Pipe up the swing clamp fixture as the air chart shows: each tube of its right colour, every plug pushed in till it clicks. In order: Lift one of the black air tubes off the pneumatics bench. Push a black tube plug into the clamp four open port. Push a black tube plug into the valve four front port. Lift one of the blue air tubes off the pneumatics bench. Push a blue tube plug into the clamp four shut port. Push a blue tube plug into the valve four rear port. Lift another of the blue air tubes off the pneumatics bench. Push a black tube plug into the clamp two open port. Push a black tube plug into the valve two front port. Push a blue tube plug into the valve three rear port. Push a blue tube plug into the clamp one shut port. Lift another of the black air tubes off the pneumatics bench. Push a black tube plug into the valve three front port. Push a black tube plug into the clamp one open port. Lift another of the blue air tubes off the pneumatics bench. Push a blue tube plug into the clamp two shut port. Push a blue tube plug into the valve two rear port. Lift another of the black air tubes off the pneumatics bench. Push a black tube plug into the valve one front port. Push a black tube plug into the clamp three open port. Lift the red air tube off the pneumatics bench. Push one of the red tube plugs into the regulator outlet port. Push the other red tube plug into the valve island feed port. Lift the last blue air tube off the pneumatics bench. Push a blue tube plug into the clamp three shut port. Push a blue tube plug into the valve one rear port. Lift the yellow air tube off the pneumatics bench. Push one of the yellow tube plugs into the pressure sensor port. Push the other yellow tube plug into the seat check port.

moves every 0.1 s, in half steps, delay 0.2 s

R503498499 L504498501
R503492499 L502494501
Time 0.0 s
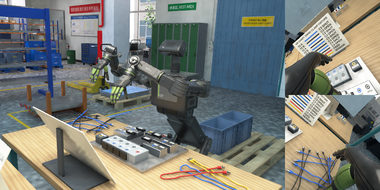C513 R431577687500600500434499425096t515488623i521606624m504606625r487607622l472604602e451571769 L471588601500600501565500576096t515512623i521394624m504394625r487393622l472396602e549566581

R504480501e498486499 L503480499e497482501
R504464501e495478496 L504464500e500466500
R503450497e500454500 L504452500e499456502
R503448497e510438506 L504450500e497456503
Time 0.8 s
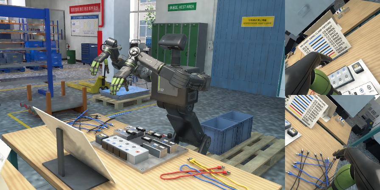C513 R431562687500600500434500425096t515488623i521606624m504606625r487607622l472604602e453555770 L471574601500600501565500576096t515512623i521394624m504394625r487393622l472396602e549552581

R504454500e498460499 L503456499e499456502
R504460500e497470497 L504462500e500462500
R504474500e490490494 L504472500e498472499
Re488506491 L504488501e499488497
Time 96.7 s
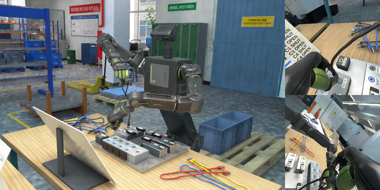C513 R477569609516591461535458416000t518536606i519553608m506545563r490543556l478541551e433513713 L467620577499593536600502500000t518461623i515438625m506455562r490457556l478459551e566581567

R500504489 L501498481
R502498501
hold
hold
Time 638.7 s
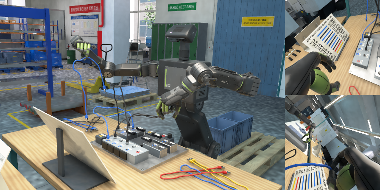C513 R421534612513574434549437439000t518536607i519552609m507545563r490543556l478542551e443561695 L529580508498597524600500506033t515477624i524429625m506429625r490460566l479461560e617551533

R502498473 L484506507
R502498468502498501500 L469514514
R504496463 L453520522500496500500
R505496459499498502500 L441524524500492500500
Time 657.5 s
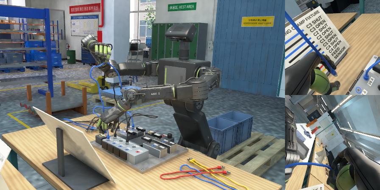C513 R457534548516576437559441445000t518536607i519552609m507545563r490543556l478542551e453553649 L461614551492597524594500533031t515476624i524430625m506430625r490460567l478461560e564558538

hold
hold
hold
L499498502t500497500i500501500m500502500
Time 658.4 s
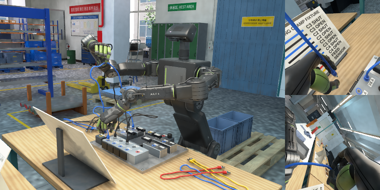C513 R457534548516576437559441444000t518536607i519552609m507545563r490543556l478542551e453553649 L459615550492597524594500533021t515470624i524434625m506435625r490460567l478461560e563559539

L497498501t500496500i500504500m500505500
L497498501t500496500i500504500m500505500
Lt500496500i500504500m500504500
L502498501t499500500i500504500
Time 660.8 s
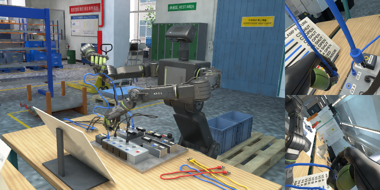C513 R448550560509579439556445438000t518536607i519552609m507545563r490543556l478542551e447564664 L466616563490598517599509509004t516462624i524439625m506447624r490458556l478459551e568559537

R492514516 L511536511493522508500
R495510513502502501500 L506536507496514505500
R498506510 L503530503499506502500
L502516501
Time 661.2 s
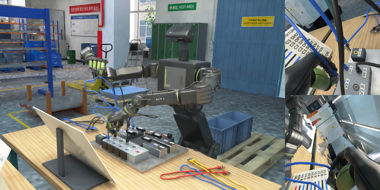C513 R446554563507579440555446436000t518536607i519552609m507545563r490543556l478542551e446567668 L467623565487598514599514494004t516462624i524439625m506447624r490458556l478459551e570564536

hold
hold
hold
L503498503t499491497i498510497m500498501r500499500
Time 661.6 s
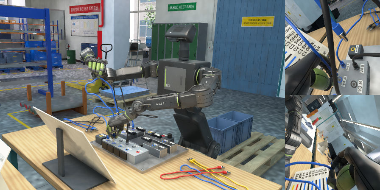C513 R445555564507580440555447436000t518536607i519552609m507545563r490543556l478542551e446567668 L467627565487598514599514492004t516462624i524439625m506447624r490458556l478459551e570566537

hold
R503498499499500502500
hold
hold
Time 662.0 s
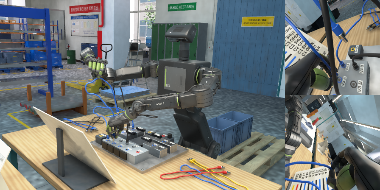C513 R445555564507580440555447436000t518536607i519552609m507545563r490543556l478542551e446567668 L467627565487598514599514493004t515462624i524439625m506446624r490457556l478459551e570566537

hold
hold
hold
hold
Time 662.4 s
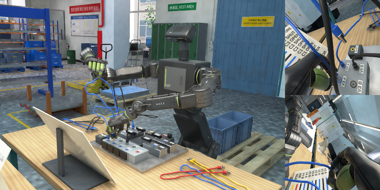C513 R445555564506579440555447436000t518536607i519552609m507545563r490543556l478542551e446567668 L467627565487598514599514493004t515462624i524439625m506446624r490457556l478459551e570566537

hold
hold
hold
hold
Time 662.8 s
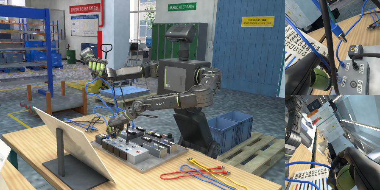C513 R445555564506579440555447436000t518536607i519552609m507545563r490543556l478542551e446567668 L467627565487598514599514493004t515462624i524439625m506446624r490457556l478459551e569566537

hold
hold
hold
hold
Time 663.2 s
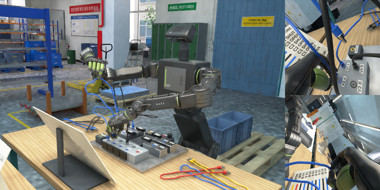C513 R445555564506579440555447436000t518536607i519552609m507545563r490543556l478542551e446567668 L467627565487598514599514493004t515462624i524439625m506446624r490457556l478459551e569566537

Lt502492497m501498501
hold
hold
L505502498496500499500
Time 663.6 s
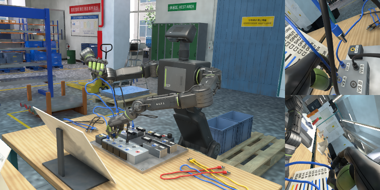C513 R445555564506580440555447436000t518536607i519552609m507545563r490543556l478542551e446567668 L467627565487598514599514493004t515462624i524439625m506446624r490457556l478459551e570566537

L506508496494500498500
L505508498
L504506500
L504504501
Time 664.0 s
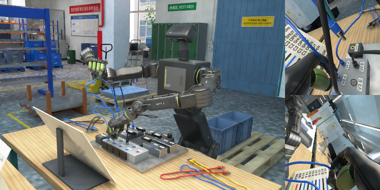C513 R445555564506580440555447436000t518536607i519552609m507545563r490543556l478542551e446567668 L468628564488599512599513492005t515462624i524439626m506446624r490457556l478459551e569566537

R504496501 L502504501
L502506501e495500502
L504504501e490498503
L504502501
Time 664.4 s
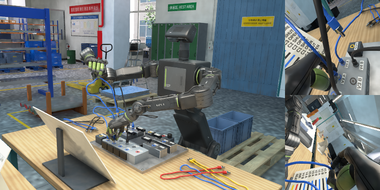C513 R446555564506580440555447436000t518536607i519552609m507545563r490543556l478542551e446567668 L468630564488599512599513492005t515462624i524439626m506446624r490457556l478459551e569566537

Lt501490497i498511496
Lt501488496i498512496m500499501
Lt501487495i498513495m500500501
hold
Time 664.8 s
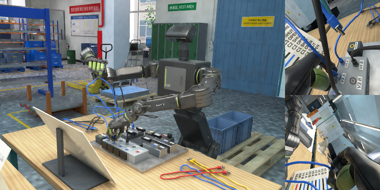C513 R445555564506580440555447436000t518536607i519552609m507545563r490543556l478542551e446567668 L468630564488599512599513492004t515462624i524439625m506446624r490457556l478459551e569566537

L504504501
L504508501m500500499
L504510501
L504510501
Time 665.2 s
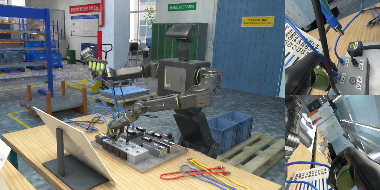C513 R446555564506579440555447436000t518536607i519552609m507545563r490543556l478542551e446567668 L468630564488599512599513492003t515461623i525440625m506446625r490457556l478459551e569566537

L504508501
hold
hold
L504508501t504480492i496516494m500504499
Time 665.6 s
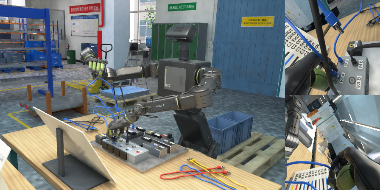C513 R446555564506580440555447436000t518536607i519552609m507545563r490543556l478542551e446567668 L468631564488599512599513492003t514461623i525440625m506446624r490457556l478459551e569567537

L506512502t504478491i496517493m500505499
L506514502m500505498
L506516502i496518493
L506518502t504480492i496516494m500504499
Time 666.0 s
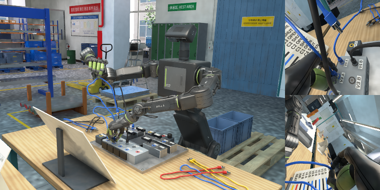C513 R446555564506579440555447436000t518536607i519552609m507545563r490543556l478542551e446567668 L468631564487599512599513492003t515461623i524440625m506447624r490457556l478459551e569567537

L506520502
L506522502t504482493i497516494m500502499
L507522503
L506522502t503484494i498515494m501500500
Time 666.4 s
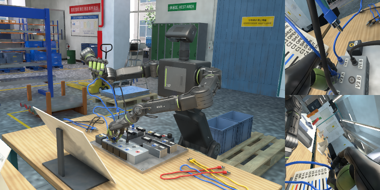C513 R446555564506579440555447436000t518536607i519552609m507545563r490543556l478542551e446567668 L468632564487598512599514492003t515461623i523439625m506448624r490457556l478459551e569568537

hold
Li497518493
Lt502484494
hold
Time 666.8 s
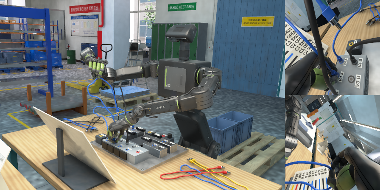C513 R446555564506580440555447436000t518536607i519552609m507545563r490543556l478542551e446567668 L468633564487599512599514492003t516460623i524438625m506447624r490457556l478459551e569568537

Lt502483493i497517493
L507508505
L507504505
L505500504i497520492m500502499
L505498504t501487495i498515494
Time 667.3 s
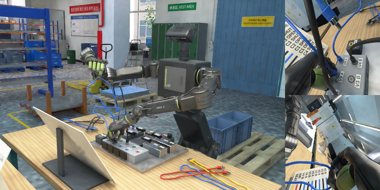C513 R446555564506580440555447436000t518536607i519552609m507545563r490543556l478542551e446567668 L468633564488599511599513492003t516460623i524438625m506447624r490457556l478459551e569568537

Lt500495499i499505499m500501500
L505498504t500501500i499499500m500499500
Lt500503500i499497500m500496500
Lt500505500i499495500m500494500
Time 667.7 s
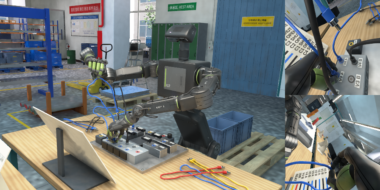C513 R445555564506579440555447436000t518536607i519552609m507545563r490543556l478542551e446567668 L468633564488599511599513492004t516461623i524437626m506447624r490457556l478459551e569568537

Lt500509501i500494500m500488501r500502503l500500503
L503498503500500500500i500495500m501487501r500501503l500501503
Lt499506501i500500499m501489501r500502506l501502506
L502494501t499508500i500499499m500493500r500500504l500501503
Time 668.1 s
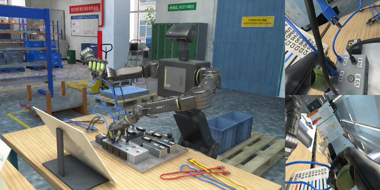C513 R446555564506580440555447436000t518536607i519552609m507545563r490543556l478542551e446567668 L468633564488599512599513492019t516468624i524431626m506437625r490458558l478459553e569568537

L501474496t500509500i500497500m500495500r500500504l500500503
L502450490t500507500r500500502l500500502
L500430477501496498500m500499500r500500502
L500422461503490497500r500500502
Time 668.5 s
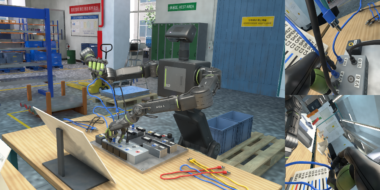C513 R445555564506580440555447436000t518536607i519552609m507545563r490543556l478542551e446567668 L468628563489599512599512492036t515478624i524428625m506427625r490459564l478460558e570565536

R503498499500504500500 L504418446506486496500l501500501e514458492
R501498496502506501500 L512420440508484495500r500501501e514460492
R502498494502508501500 L522420438509482493500r500501501e524466492
R503494493500510500500 L532420439509482493500l500501501e529468492
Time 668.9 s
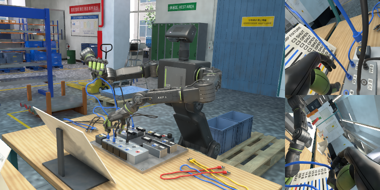C513 R445555563505580440554447434000t518536607i519552609m507545563r490543556l478542551e446567668 L469611553491598515600509502037t515479624i524427625m506427625r490459565l479460559e573557535

R503498493500514500500 L540424442508484495500e535466492
R504498491502518501500 L545424451508484495500e537472493
R505494491502520501500 L546426460508484495500e536474495
R505494491502522501500 L543432472508486495500e531472497
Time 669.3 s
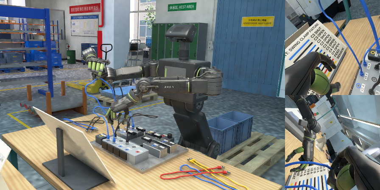C513 R445555561499580441547448429000t518536607i519552609m507545563r490543556l478542551e445566669 L477594540493598520599504515037t515479624i524427625m506427625r490460566l478461560e581549533

R508498490502526501500 L540444481506488496500
R508496490502528501500 L530456488505492498500
R512496492502528501500 L517476496503496499500
R513496494502530501500 L506490500
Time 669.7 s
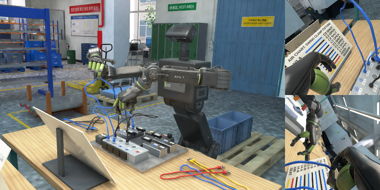C513 R446555559489581443535449421000t518536607i519552609m507545563r490543556l478542551e445563671 L485583536493597524597501524037t515479624i524427625m506427625r490460566l478461560e588544532

R514494497502530501500
R517494500502528501500
R521494502502528501500e502484490
R520494504502530501500
